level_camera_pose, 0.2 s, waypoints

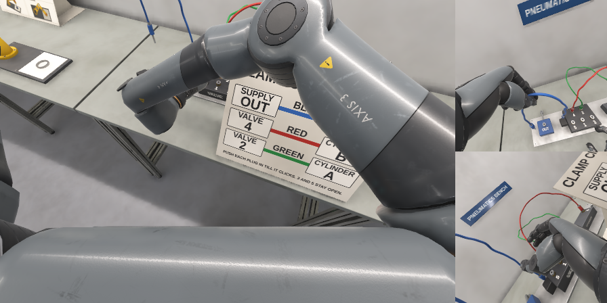R -104 350 500, -16 4 99, 98 -5 16, 43, tips 17 17 123, 26 76 124, 6 76 125, -13 40 67. L -206 157 629, 33 94 -6, -24 3 -97, 0, tips 16 -43 124, 24 -51 125, 6 -46 124, -14 -43 57. Base. Head 0 62. Camera 559, 0 88 47, 100 0 0
R474587375484504599598495516043t500500500i500500500m500500500r500500500 L448539407533594494476503403000t500500500i500500500m500500500r500500500 B500500500 E500500

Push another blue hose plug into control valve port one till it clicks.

R474587375484504599598495516042 L448539408534594494476503403000t506470485i498518492m500513491
